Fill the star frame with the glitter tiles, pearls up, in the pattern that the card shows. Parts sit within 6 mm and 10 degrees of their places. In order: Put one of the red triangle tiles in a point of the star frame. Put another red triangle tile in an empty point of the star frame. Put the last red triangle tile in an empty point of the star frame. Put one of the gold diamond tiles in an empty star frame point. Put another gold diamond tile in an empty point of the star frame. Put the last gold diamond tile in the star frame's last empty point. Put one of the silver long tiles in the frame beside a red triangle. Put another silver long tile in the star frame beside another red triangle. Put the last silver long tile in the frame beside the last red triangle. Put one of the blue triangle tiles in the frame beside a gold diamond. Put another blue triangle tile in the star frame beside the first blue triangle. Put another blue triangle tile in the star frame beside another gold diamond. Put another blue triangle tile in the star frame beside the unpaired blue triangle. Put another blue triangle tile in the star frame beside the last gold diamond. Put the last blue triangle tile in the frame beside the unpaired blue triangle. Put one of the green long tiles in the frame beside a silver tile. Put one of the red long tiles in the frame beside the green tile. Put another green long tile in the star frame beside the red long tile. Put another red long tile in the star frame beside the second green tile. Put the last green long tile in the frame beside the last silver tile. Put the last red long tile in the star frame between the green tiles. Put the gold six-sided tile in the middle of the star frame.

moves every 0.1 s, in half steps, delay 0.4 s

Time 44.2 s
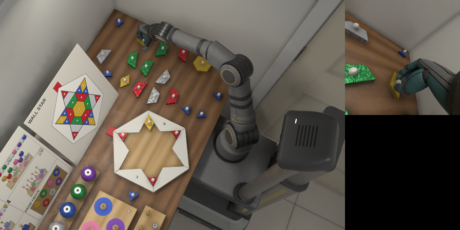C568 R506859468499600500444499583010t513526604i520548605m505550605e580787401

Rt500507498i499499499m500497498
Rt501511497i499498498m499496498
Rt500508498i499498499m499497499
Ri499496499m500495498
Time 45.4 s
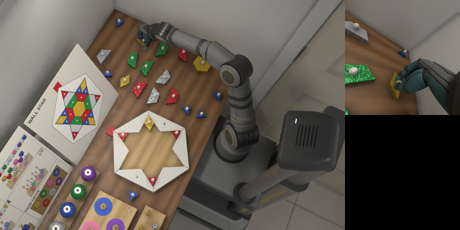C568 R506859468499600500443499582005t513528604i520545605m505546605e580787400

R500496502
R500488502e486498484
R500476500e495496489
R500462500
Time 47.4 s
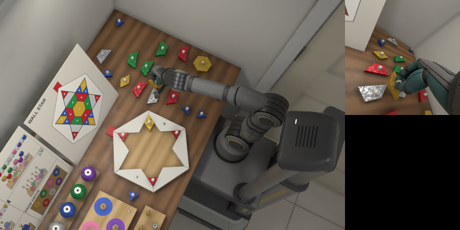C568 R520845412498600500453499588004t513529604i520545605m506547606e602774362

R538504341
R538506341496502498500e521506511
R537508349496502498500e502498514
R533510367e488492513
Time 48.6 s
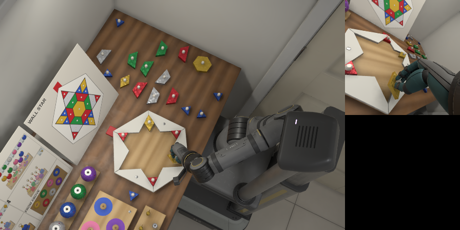C568 R538848342499600500457500590004t513529604i520545605m505546606e619778355

hold
R500502504
hold
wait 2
R498504502506506499500
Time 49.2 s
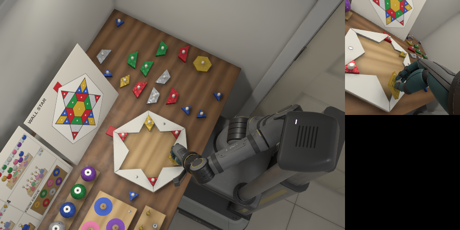C568 R538848342499600499457501590004t513529604i520545605m505546606e619778355

R496512501510510497500
R496520501
R498524502
R500524502
R500524502
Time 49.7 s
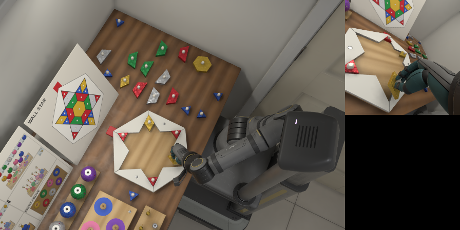C568 R538848342500600500458500591004t513529604i520545605m505546606e618778355

R500520502
R502516502
R504510500
R506506499
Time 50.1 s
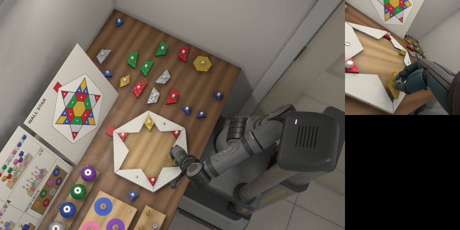C568 R538852342501600504461497592004t513529604i520545605m505546606e613777354

R504504499
R504504499
hold
hold
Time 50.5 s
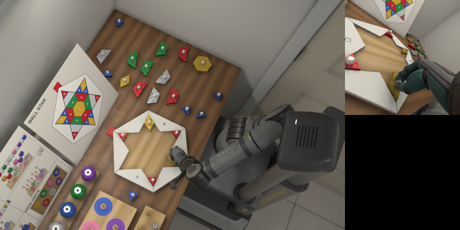C568 R538856342501600504461497592004t513529604i520545605m505546606e611776354

hold
Rt501507498i499497499m500495498
Rt500503499i500499499m500498499
Rt500499500i500501500m500501500
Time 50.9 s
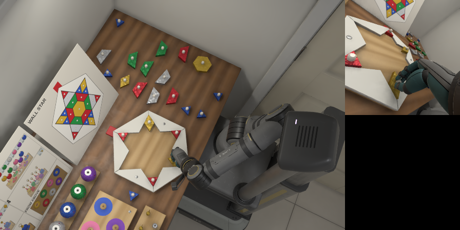C568 R539856341501600504461497592004t513529604i520545605m505546606e612776354

Rt500499500i500501500m500501500
R498498502t500498500i500502500m500502500
Rt500498500i500503500m500502500
R500494502t500495500i500508500m500508500
R500488502t500493500i500511500m500510499
R500478502t500495500
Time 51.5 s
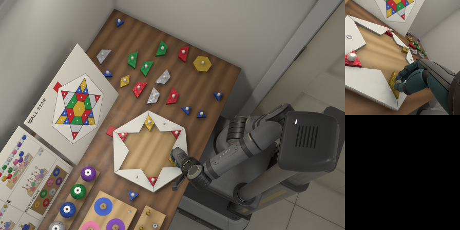C568 R539856341501600504461497592007t513527604i520546605m505548606e612776354

R498470504t500498500m500504500
R495466511500496500500m500501500
R487466523500492500500
R472472549500482500500
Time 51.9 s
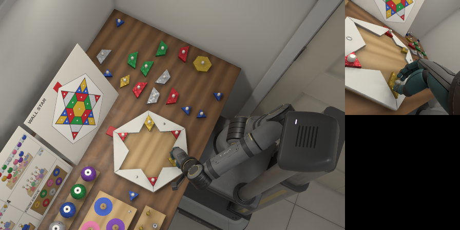C568 R539855341501600504461497592021t512522604i520555605m505556605e612777354

R457478573500472500500
R439486599498460500500
R429490618498452502500
R421494631498446502500
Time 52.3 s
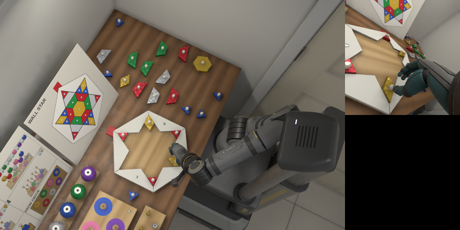C568 R538850343500600504459497591025t512521604i520558605m505558605e616778354

R419496635500444502500
R419498635500444502500
R419500635500446502500
R423504632500448502500
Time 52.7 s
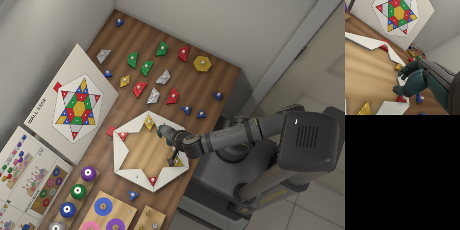C568 R526846362500600502436499577025t512521604i520558605m505558605e619778356

R426508628500452502500
R428514622500454500500
R431518618502456500500
R434520613502456502500
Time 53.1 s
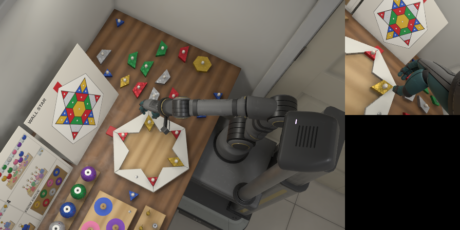C568 R511846385500600500414500550025t512521604i520558605m505558605e611775362

R437524603501458504500
R445526588501464504500
R460524562500474504500
R477518535500486502500
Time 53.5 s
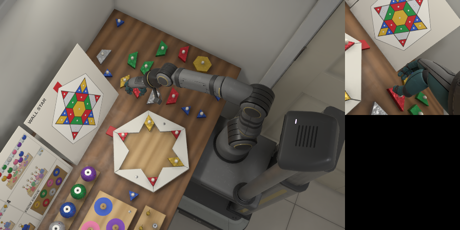C568 R500848404501600499404502527025t512521604i520558605m505558605e592774369

R490510515500494502500
hold
hold
hold
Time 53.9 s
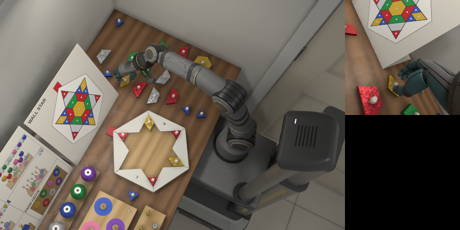C568 R489853421500600500400500503025t512521604i520558605m505558605e572780374

hold
hold
hold
R500498500
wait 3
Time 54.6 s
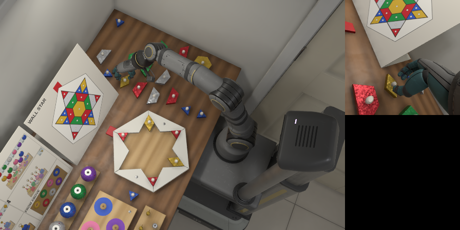C568 R488854422500600500400500501025t512521604i520558605m505558605e570781376

R502514500t500504500i500496500m500496500
R502526500500500498500t500505500
R502528500t500505500i500495500m500495500
R500520502t500504500i500495500m500495500
R500512502t500504500i500495500m500495500
Rt500504500i500495500m500495500
Rt500504500i500495500m500495500
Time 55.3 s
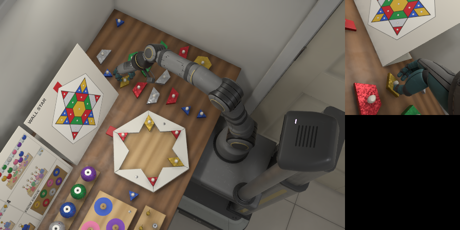C568 R489857422500600500400500501018t513524604i520555605m505555605e569781376

Rt500504500i500495500m500495500
Rt500499500i500494500m500500499
Rt500504499i499499499m500499499
Rt501509497i499498498m500497498
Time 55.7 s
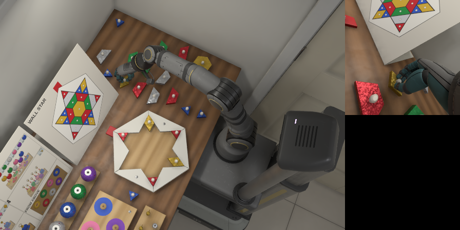C568 R489859422501600500400501501008t513529604i520549605m505549605e568782376

Rt501511496i499498498m500496498
Rt501508498m500496499
hold
hold
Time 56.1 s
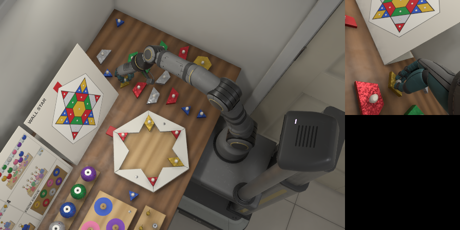C568 R489859422500600500400500501006t512528605i520546606m506548605e568782376

R500490500m499496498
R500480500
R500466500t501508497
R502458500i499496499m500496498
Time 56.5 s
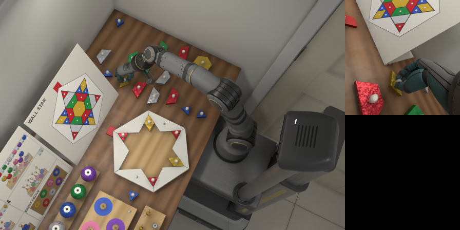C568 R489859422500600500400500501005t513530604i520547605m506548605e568782376

R503452490
R509454477500504500500
R519464446500508500500
R528474417500512500500
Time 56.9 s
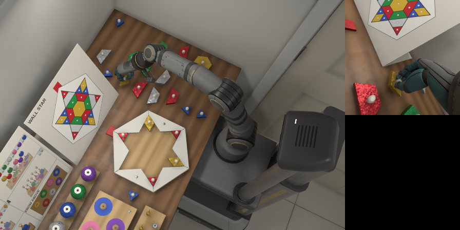C568 R489855422500600500400500501004t513530604i520547605m505548605e569781376

R537482384500516500500t500508497
R541488362500520500500t500509497i499495498m500495498
R537492347500522500500
R528494342498522500500
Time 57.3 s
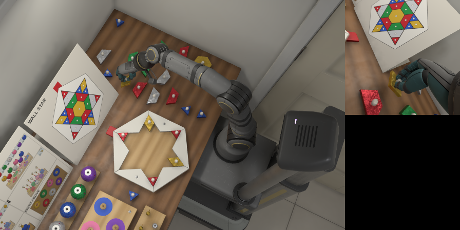C568 R491847416500600500400500505004t513530604i520547605m505548605e575778373

R516498341498522500500m499495498
R506502341500522500500
R494504340500524500500
R485506345498524500500
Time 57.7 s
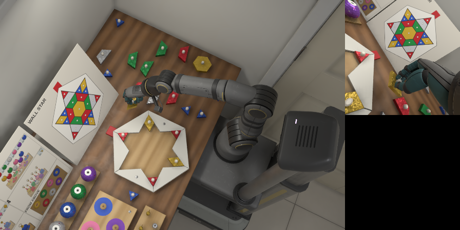C568 R498845390500600501401500517004t513530604i520546605m506548605e594774368

R479508360498520500500
R480510383498516500500
R484510417498512500500
R490508448498508500500
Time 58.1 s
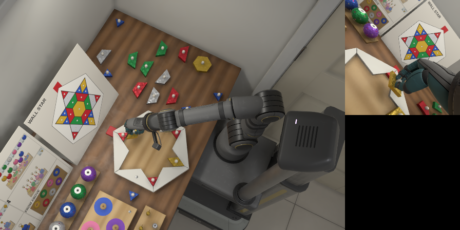C568 R499845360500600501405500531004t513530604i520546605m505548605e600774365

R495504477
hold
hold
hold
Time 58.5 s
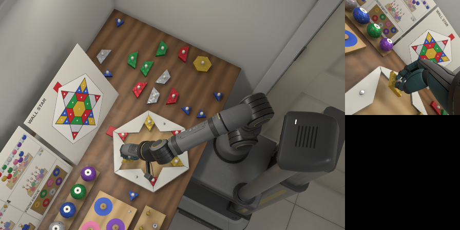C568 R496847340500600501408500540004t513530604i520546605m505548605e590775362

hold
hold
hold
R500500504
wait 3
R500508498507498505500
R499518496513496508500
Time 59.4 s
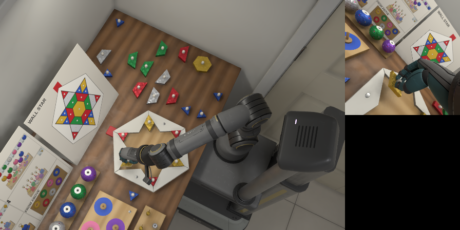C568 R496848338500600500409500540004t513530604i520546605m505548605e588775361

R499526496513496508500
R500528500
R500526502
R500522504
R500518502
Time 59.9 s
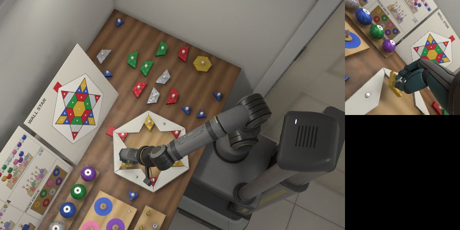C568 R496849338498600504408497540004t513530604i520546605m505548605e588775361

R498514502
R496510500
R494508497
R494504497
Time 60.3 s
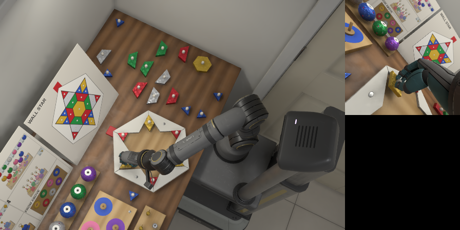C568 R495853338496600507408494539004t513530604i520546605m505548605e585775360

R496502500
hold
hold
R500500502t500505499i499498499m500497499
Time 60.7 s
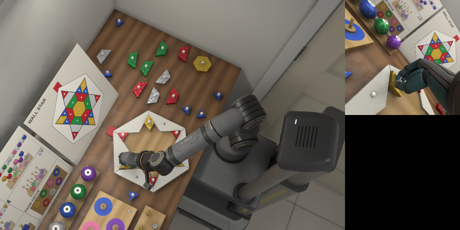C568 R495856338496600507408494539004t513530604i520546605m505548605e584776360

Rt501500500i500500501m500499500
Rt500499500i500501500m500501500
Rt500499500i500502500m500502500
Rt500498500m500503500
R500498502t500497500i500503500m500503500
R500494502t500492500i500509500m500508500
R500486502t500494500
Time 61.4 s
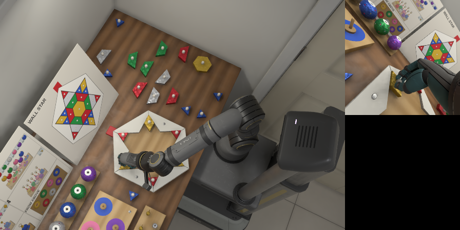C568 R494857337496600507408494539006t513529604i521547606m505548606e583776360

R500478502
R500470502t500498500
R503466510
R505464527
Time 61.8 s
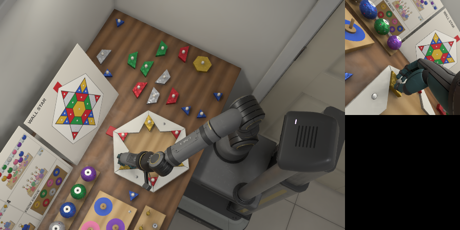C568 R494856337496600507408494539014t513525604i520551605m505553605e583776360

R513470558500498500500
R521478587500496500500
R528486618500494500500
R529490641500494500500
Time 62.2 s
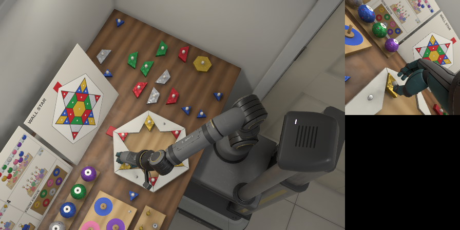C568 R494852338496600507408494538024t513521604i520557605m505558605e586775360

R525494652500492502500
R519496656500490502500
R509496652500486502500
R499498651502484502500
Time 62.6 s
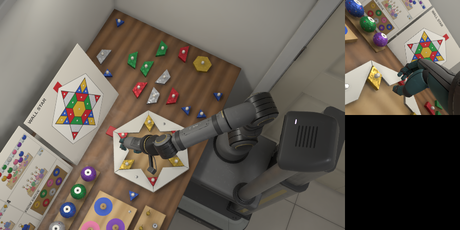C568 R498847352496600507407493536024t513521604i520557605m505558606e595774363

R486498641501482504500
R477502634501480504500
R469500623501480504500
R462498612501480504500
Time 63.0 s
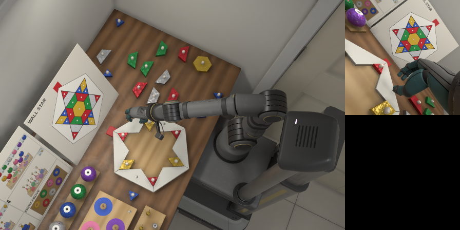C568 R501846380494600506405493531024t513521604i520557605m505558606e603774366

R455496605501478506500
R440500609501474508500
R424506622499468510500
R412514626499464512500
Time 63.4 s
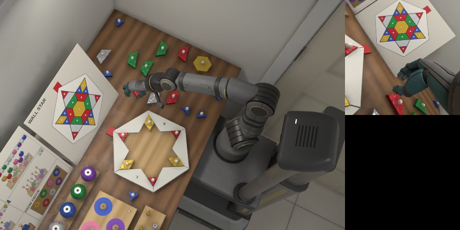C568 R497847404492600504402491519024t513521604i520557605m505558605e594774370

R406522625497462512500
R414528608497466510500
R426530592495472507500
R445526566497480508500
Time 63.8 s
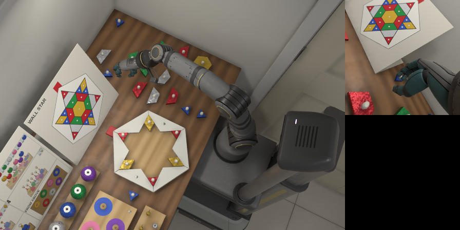C568 R487846424488599503401488503024t513521604i520557605m505558605e570780371

R464522544497486506500
R481512522
hold
R498500502500500502500
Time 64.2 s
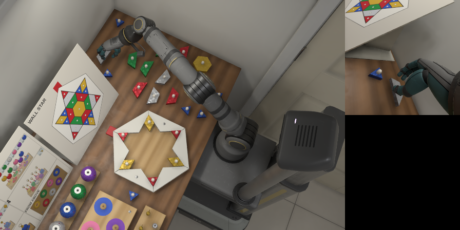C568 R470851444484599498403483482024t513521604i520557605m505558606e551802392

hold
hold
hold
hold
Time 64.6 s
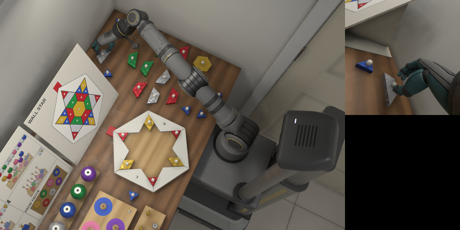C568 R466854450482598495405481476024t513521604i520557605m505558606e549815402

R500498498
hold
hold
R500498500
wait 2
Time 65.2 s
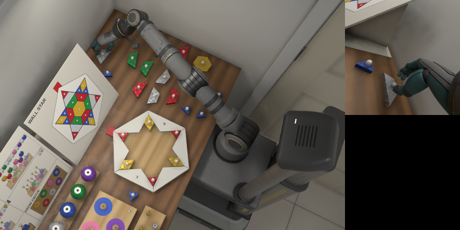C568 R466854450481598495405481476024t513521604i520557605m505558606e549815402

R502512500t500502500i500499500m500498500
R502524500500500502500t500505500i500495500m500495500
R502526500t500505500m500495500
R502520500t500505500i500494500m500494500
Rt500504500i499494500m500494500
Rt500504500i499494500m500494500
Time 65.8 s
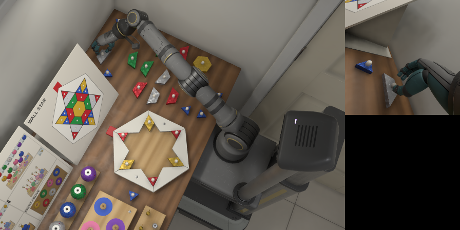C568 R466854450481598495405481476024t513521604i520557605m505558605e549815402

R500500500t500504500i500494500m500494500
Rt500501500i500494500m500498500
Rt500502500i500497500m500498499
Rt500506498i499498499m500496498
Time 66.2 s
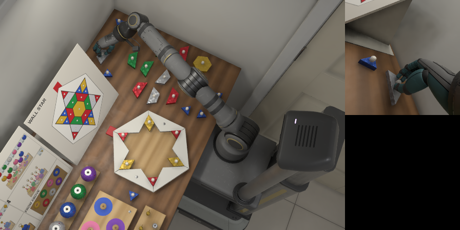C568 R466858450480598495405480476011t513527604i520551606m505551606e549814401

Rt501511497i499497498m500494497
Rt501509497i499498498m500495497
Rt501507498
hold
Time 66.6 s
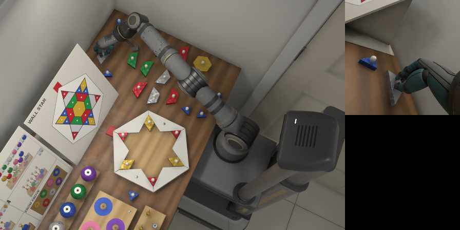C568 R466858450481598495405480476006t513528605i520545606m505548606e549814401

Ri499497499
R500498500
R500490500
R500480500
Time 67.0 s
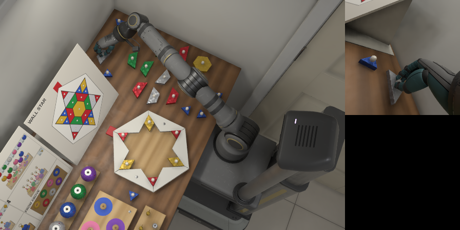C568 R466859450481598495405480476005t513530604i520546605m505547605e549814401

R502466500
R502456500
R509452493
R518456482
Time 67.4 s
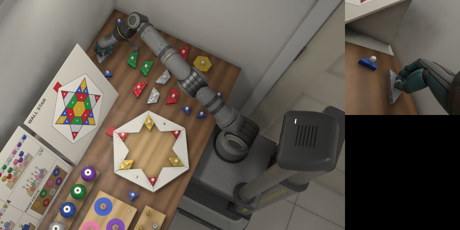C568 R466858450481598495405480476005t514529604i520546605m505547605e549814401

R541462461500498500500t499507498m500496499e511424443
R564472437500496500500e524400420
R586480410500494500500
R598486389498494498500t499509497i499496499m499495498
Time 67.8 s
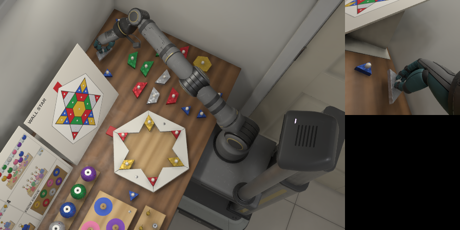C568 R467850449481598495405480476005t514529604i520546605m505547605e550813401

R598492375498492498500i499495498
R591496368499492496500t500510496m499494497
R576498362499492496500
R560498356499492496500
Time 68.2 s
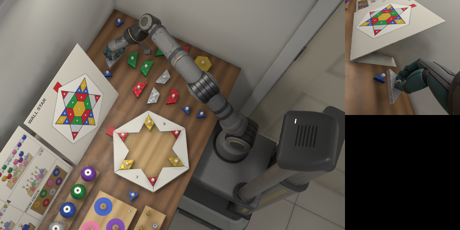C568 R479845437480598495406479474005t513529604i520546605m506547606e555796388

R541500350498492498500t500510497
R527502346500492498500
R512504342500492498500
R501506345500492498500
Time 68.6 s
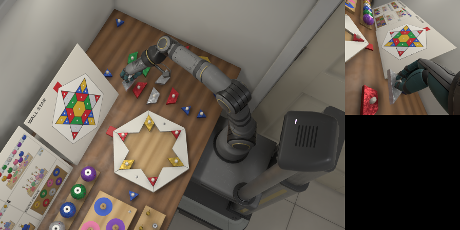C568 R494844412481598494407480470004t513530604i520545605m505547605e574779374

R491508358498494498500
R489508380498494500500
R491508414498496500500
R495506447
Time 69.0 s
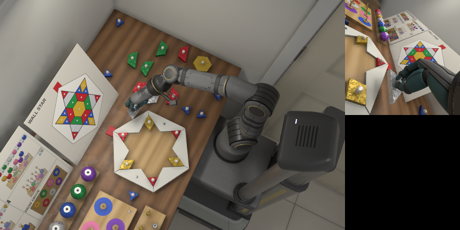C568 R499845384482598494408481466004t513530604i520545605m505547605e595774369

R497502477
Rt500507498i500498499m500496498
hold
R500500500
